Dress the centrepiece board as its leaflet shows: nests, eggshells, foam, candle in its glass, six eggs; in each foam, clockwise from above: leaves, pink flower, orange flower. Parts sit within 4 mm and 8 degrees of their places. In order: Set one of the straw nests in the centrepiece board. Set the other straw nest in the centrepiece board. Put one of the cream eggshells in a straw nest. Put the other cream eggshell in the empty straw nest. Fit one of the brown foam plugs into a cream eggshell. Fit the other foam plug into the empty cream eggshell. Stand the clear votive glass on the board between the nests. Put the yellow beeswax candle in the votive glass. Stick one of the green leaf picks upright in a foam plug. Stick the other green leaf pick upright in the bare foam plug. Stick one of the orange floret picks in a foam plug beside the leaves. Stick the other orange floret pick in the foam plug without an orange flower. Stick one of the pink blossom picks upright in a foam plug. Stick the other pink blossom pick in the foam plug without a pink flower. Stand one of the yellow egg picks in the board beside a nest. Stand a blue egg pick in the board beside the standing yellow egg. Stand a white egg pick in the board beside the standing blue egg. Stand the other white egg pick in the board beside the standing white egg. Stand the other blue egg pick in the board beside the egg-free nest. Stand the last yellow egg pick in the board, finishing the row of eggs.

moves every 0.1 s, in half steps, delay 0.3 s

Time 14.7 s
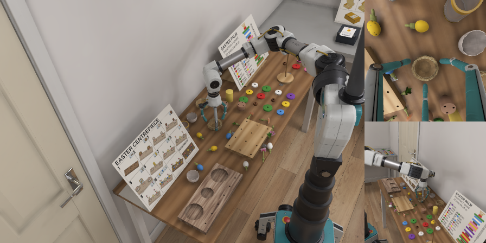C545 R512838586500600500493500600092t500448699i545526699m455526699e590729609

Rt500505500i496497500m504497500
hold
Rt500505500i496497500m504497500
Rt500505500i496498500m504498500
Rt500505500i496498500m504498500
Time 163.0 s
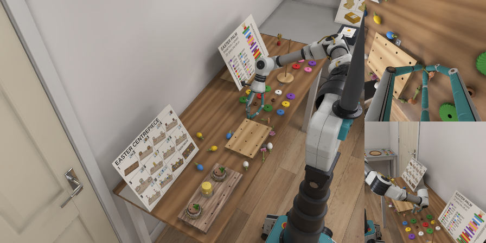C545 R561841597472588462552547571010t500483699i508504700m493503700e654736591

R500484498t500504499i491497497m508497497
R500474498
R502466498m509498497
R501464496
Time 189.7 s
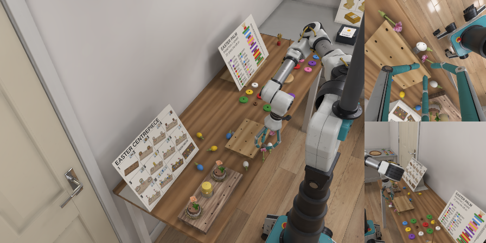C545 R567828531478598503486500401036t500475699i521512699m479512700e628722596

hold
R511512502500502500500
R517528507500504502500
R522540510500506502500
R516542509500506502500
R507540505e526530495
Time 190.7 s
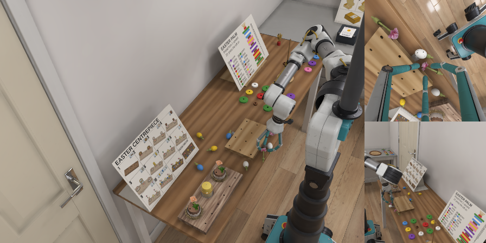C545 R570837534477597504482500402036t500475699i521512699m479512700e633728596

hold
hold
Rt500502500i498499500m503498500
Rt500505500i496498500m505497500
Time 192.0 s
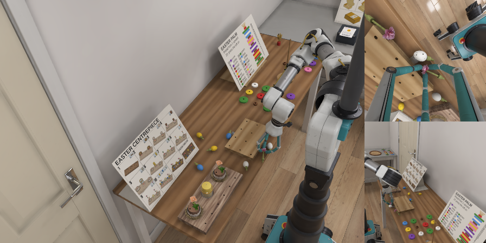C545 R569840534477597504482500402018t500484700i514508699m487507700e633730595

Rt500510497i495496497m510494497
Ri494495497
R499484496m507493497
R499468496t500507498
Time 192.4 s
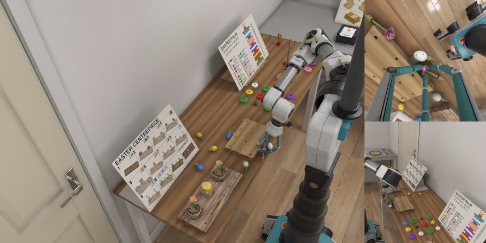C545 R569840534477597504482500402015t500485699i512507699m490507699e633730595

R491448495500498500500m506492497
R481434493500494500500e503464506
R456432490502486498500
R432438485502480498500
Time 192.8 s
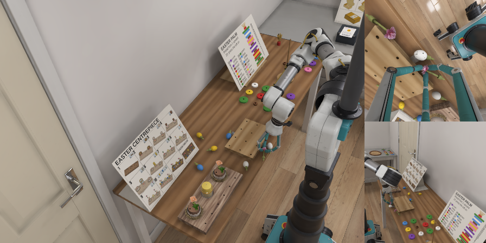C545 R569835534477597504483500402014t500485699i511507699m490507699e634728596

R412456483502474498500
R401472481500470498500
R399486479500468500500i496495498e419490492
R399494479500468500500e421490490
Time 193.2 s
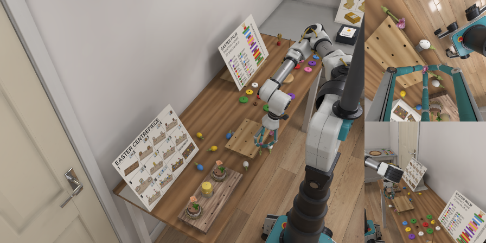C545 R561825532478597503491501400013t500485699i511507698m490506699e624723596

R399502481500468502500e424496485
R399510481500468502500e426504481
R405528482500470502500e431514480
R416544482498474502500e437522477
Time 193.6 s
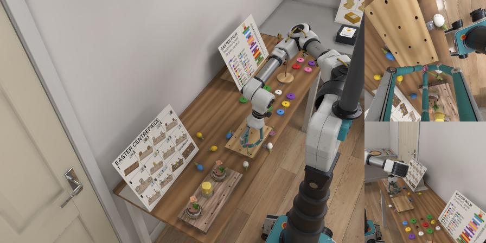C545 R543823529479598498511501401013t500485699i511506698m490506699e608721594

R439560486498480502500
R462566490500484502500
R483558495
R493544497
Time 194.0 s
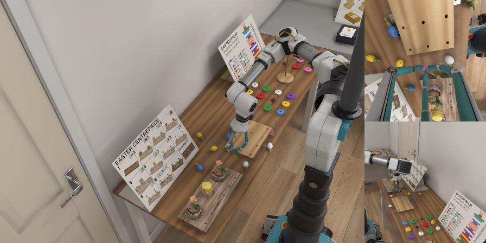C545 R525831526479598494530500405013t500486699i511506698m490505699e595724590

R500524498
Rt500508498i497496499m506493497
R502500498
R502498498500500500500
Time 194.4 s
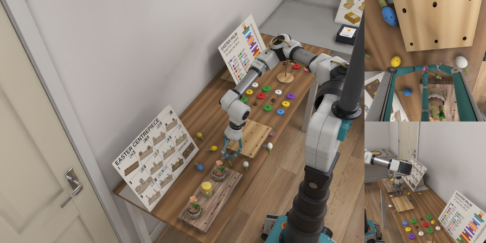C545 R522840525479598493534501406012t500486699i511505698m491505699e593730588

hold
hold
hold
Rt500503499i498498500m503496499
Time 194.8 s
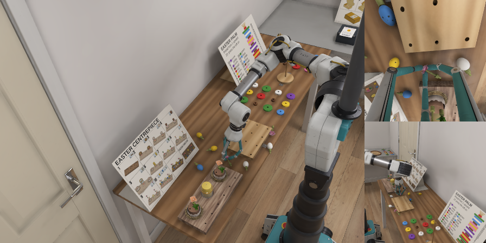C545 R523840525479597493534501406012t500486699i512505698m491505699e593730588

Rt500499500i500501500m500500501
Ri501501500m499501500
Rt500498500i502501500m498501500
Rt500498500i503501500m498501499
R499498496t500497500i503501500m497501500
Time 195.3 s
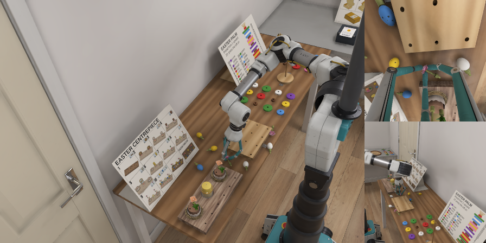C545 R523840525479597493534501406015t500485699i512506699m490506699e593730588

Rt500493500i507504500m491505500
hold
Ri505504501
hold
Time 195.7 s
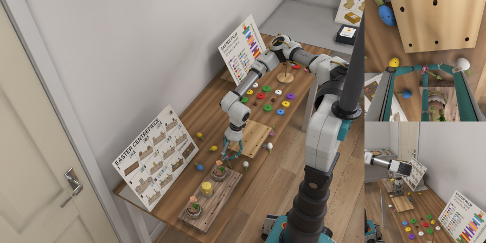C545 R522840525479597493534501406027t500479700i517509699m484509699e593730588

R502492498
R502484498
R500472498
R500462498
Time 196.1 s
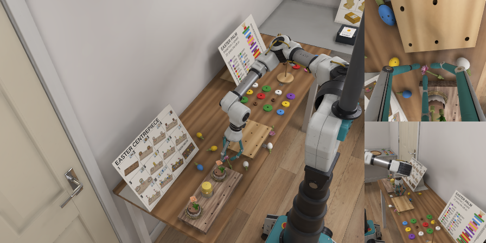C545 R522840525479598493534501406034t500477700i521512700m480511699e593730588

R500460498
R502466498
R502476498e505482505
hold
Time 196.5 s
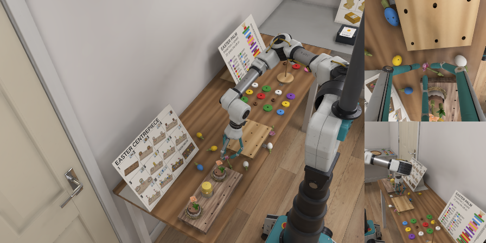C545 R522834525479597493534501406034t500477700i521512700m480511699e594727589

hold
hold
R500492498500490500500t500503500i497499500m502499500
R500486500502476500500t500505500i495497500m504498500
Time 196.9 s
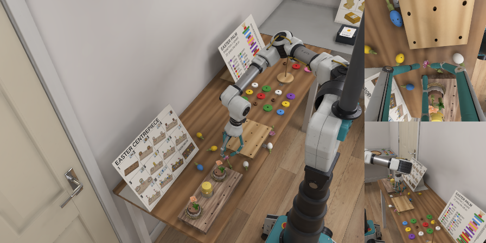C545 R522831525479597493534501406034t500477700i521512700m480511699e594725589

R500482502502454498500t500505500
R500484502504436497500t500503500i497498500m503498501
R501486504502422500500t500504499i494497498m505497499
R499486504500414502500t500501500i499500500m501500500
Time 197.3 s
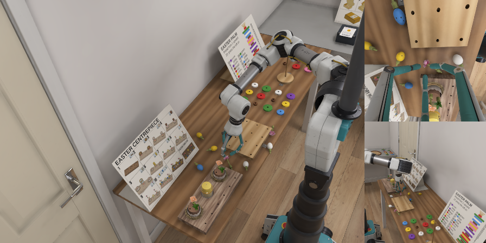C545 R523829525481598490550501414025t500482700i516509700m483509699e594724590

R499488504499410504500e511496504
R498488502499408504500i502501501m499501501e507498503
R498490502497408507500e507500503
R498490502495410509500
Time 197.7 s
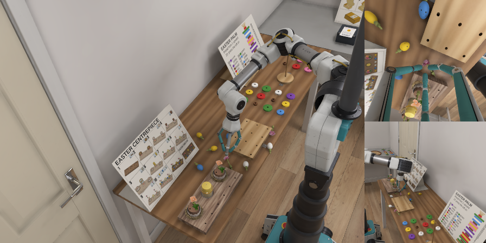C545 R523828526488598482587502451021t500483699i514509699m485509699e596722590

R501490504494410511500
R501490504492410514500
R501490504491410516500
R500492502489410516500
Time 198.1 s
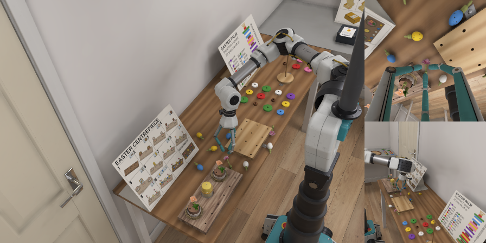C545 R523826527495596474600507504022t500483699i515509700m485509700e596723590

R498492502487412519500
R501492504485412521500
R501494504484412523500
R501496506484414523500e499520496
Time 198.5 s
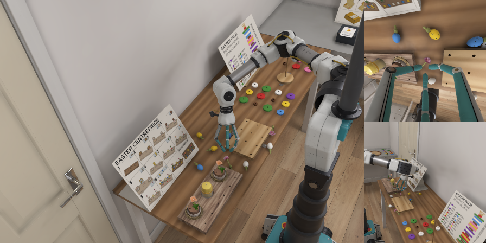C545 R523825527501594466582518554022t500483699i515509700m485509700e597727590

R501500504482414525500
R498504502481416528500
R500508500479416528500
R498510502477418530500
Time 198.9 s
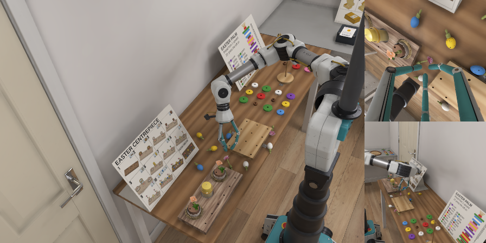C545 R524824528508591458539535585022t500483699i515509700m485509700e597730589

R498512500477426528500
R500514500480438526500
R500520498487458519500
R502528498494476509500
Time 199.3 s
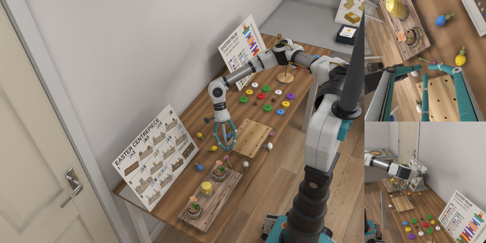C545 R524826528514587452495549587022t500483699i515509700m485509700e596737587

R500522498
hold
hold
hold
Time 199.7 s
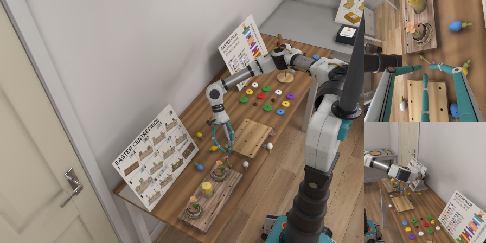C545 R524830528517585449474553581022t500483699i515509700m485509700e594741586

hold
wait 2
R500508478500500502500
R499520460
R497532450e483516487
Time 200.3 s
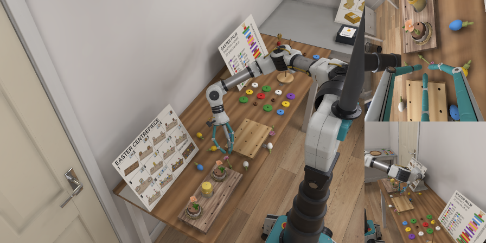C545 R524830528517585450474553581022t500483699i515509700m485509700e594741586

R497534458
R499534474
R502532487
R501524496
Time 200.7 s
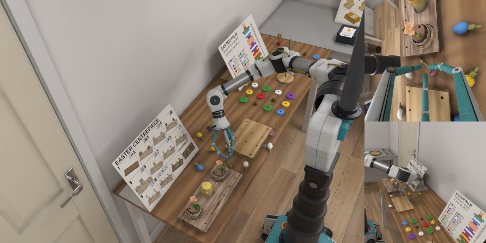C545 R524836521516585450474553581022t500483699i515509700m485509700e592743584

R502516498
hold
hold
R500500498
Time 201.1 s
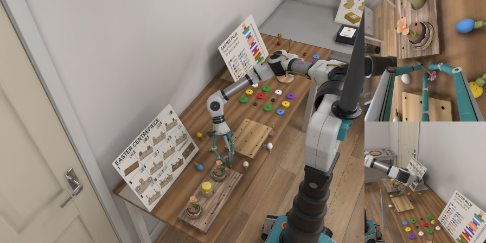C545 R524840520516585450474553581022t500483699i515509700m485509700e591746582

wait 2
Rt500503500i498499500m503499500
Rt500505500i496498500m505498500
Rt500505500i496498500m505498500
Rt500505500i496498500m505498500
Rt500505500i496498500m505497500
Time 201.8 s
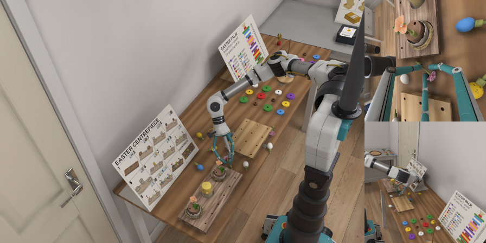C545 R524841520516585450474553581019t500484699i514508699m486507700e591746582

Rt500505500i496498500
Rt500499500i496497500m505497500
Rt500501499i499499499m501499499
Rt500506498i495497498m506496497
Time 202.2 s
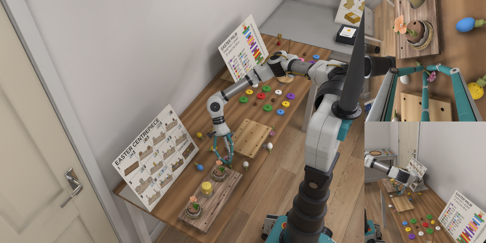C545 R524841520516585450474553581007t500490700i509505700m492505700e591746582

Rm505497497
R502494498m506497498
R502484498t500504499i495498498
R502468498i494498498
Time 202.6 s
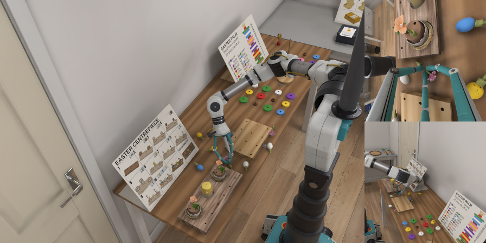C545 R524841520516585450474553581004t500491699i508504699m493504699e591746582

R505446493
R512428488
R525418481
R536418473
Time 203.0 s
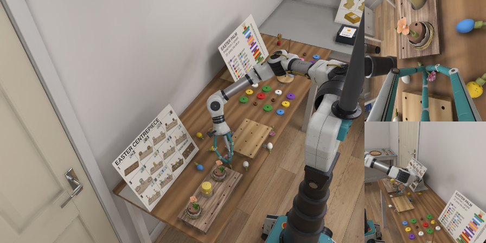C545 R524838520516585450474553581003t500493699i508504699m494504700e592744583

R540424471
R540434471t500502499
R532448476m506498498e519472515
R523462482
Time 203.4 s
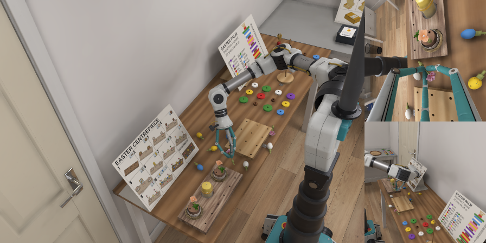C545 R529822516515585450474552581003t500493699i507504699m494504700e596737588

R512476490
hold
hold
hold
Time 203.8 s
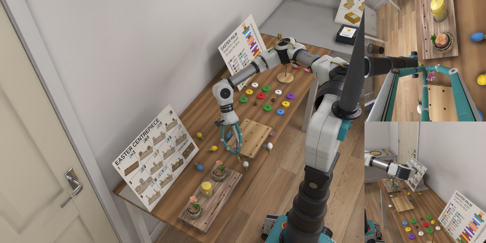C545 R534815513516585450473553581003t500493699i507504699m494504700e599733590

Ri494499498
hold
B499504500
Ri494498498 B496512500
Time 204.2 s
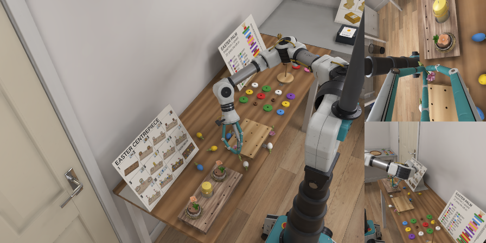C545 R534814513516585450474553581003t500493699i507504699m494504700e599733590

R501498494 B493522500
Rm507498498 B491532500
Rt500501500 B489540500
B486547500
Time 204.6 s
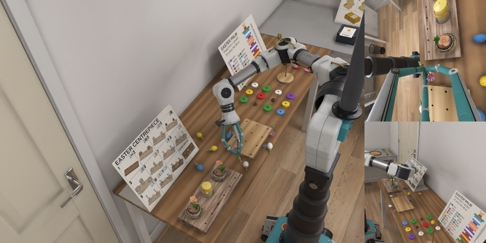C545 R533814507516585449474553580002t500493699i507504699m494504700e597733585

Rm506498498 B484553501
B483558501
B482561500
B480564500
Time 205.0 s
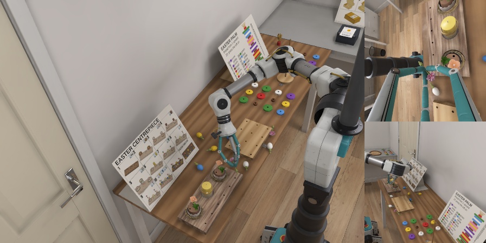C545 R526814488516585450473553581003t500493699i507504699m494504700e590733565

B480565500
B480566501
B481565501
B481563500
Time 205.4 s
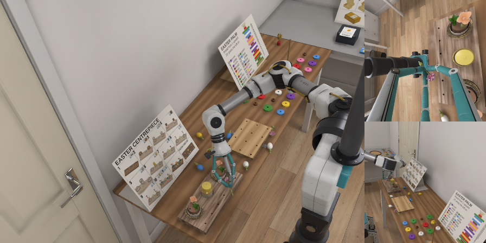C545 R517814457516585450473553581003t500493699i507504699m494504700e582733538

B482559500
B484554500
B486548500
Rm506498497 B488541500
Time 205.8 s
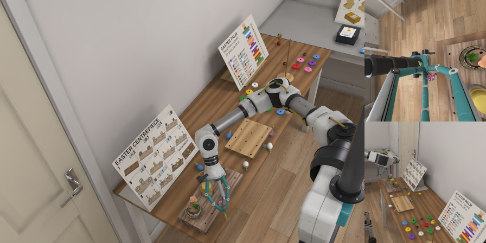C545 R509814433516585450473553581003t500493699i507504699m494504700e574733511

B490533501
B493524501
Rm506498498 B495516500
hold
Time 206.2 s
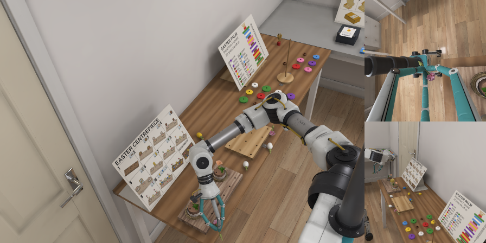C545 R503814415516585450473553581003t500493699i507504699m494504699e569733493

hold
hold
hold
hold
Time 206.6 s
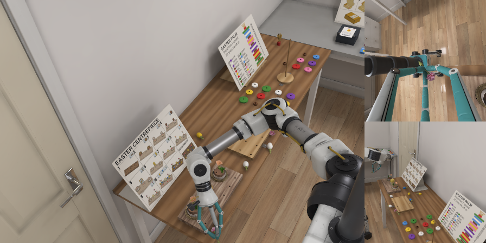C545 R502814411516585450473553581003t500493699i507504699m494504699e567733489

hold
R497498492
hold
hold
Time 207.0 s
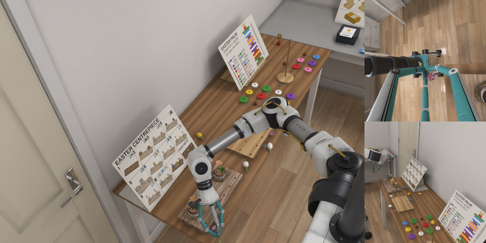C545 R502814412516585449473553580003t500493699i507504699m494504699e567733489

hold
R492494510506504497500
R481490522513508492500
R468486536525518483500
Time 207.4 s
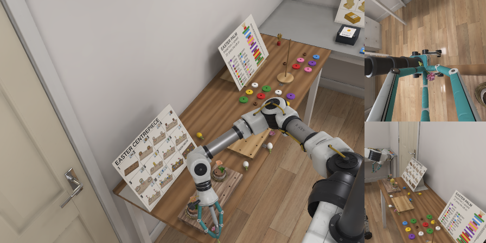C545 R502814411516585450473553581003t500493699i507504699m494504699e567733488

R461484543536526475500
R453482547550534471500
R453482547557538468500
R455482544562542471500
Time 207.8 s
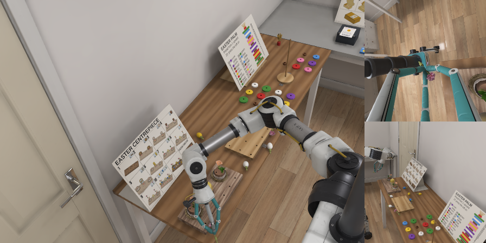C545 R497813418520589459486544589003t500493699i507504699m494504699e560729487

R457484544565544474500
R459484542567544478500e408446437
R458486540570544482500
R459488542571544486500
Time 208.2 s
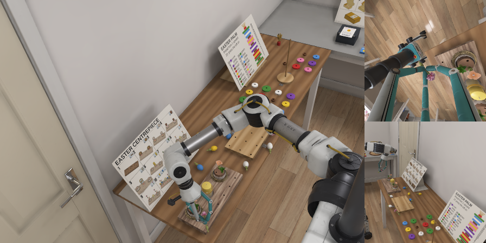C545 R490811428530594486515510598003t500493699i507504699m494504699e544719479

R457490544571544489500
R456494548570540494500
R454498551567536498500
R459516546557530500500
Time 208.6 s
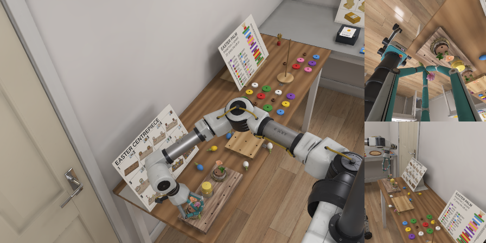C545 R483809438541590516540467585002t500493699i507504699m494504699e528712465

R468530536547522502500
R481540522529512501500
R491538508514506502500
R500526502
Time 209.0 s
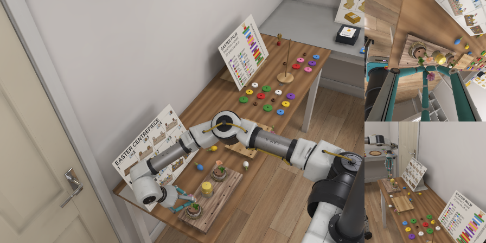C545 R475811449548578540555438556002t500493699i507504699m494504699e516714451

R502512498
hold
hold
hold
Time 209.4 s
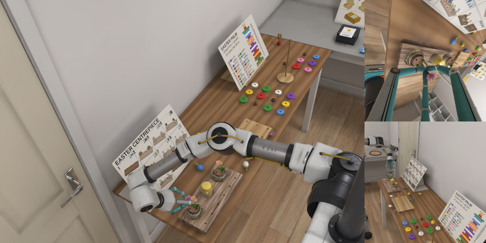C545 R475816450548577542556436553002t500493699i507504699m494504699e514718448

hold
Ri494497497
hold
Ri494498498
Rm506499498
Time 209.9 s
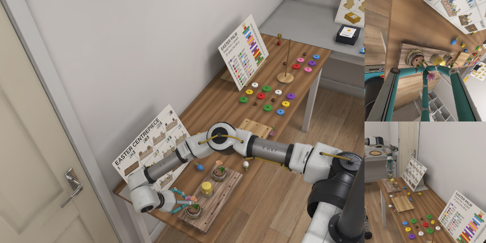C545 R475816450548577542556436553002t500493699i507504699m494504699e514718448

hold
Rm506498498
hold
hold
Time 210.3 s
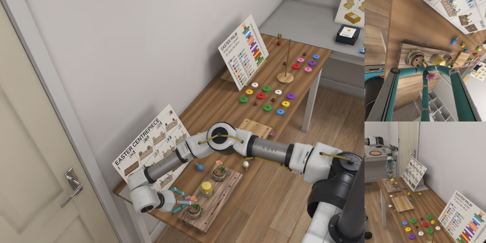C545 R475816450548577542556436553002t500493699i507504699m494504699e514718448

R499496496
hold
hold
hold
R502500498493500507500
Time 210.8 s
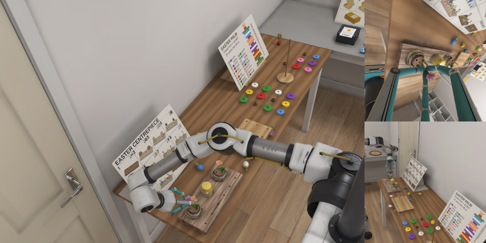C545 R475816450548577542556436553002t500493699i507504699m494504699e514718448

R500502500486500513500
R500504500486500511500
R502506500
R504508497i494499498
R506510497
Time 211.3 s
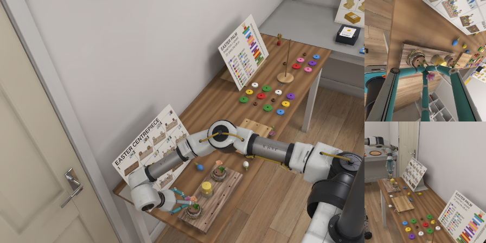C545 R474817450544582537559443557002t500493699i507504699m494504699e517717452

R506510499
R504510497
R502510498
R499510496
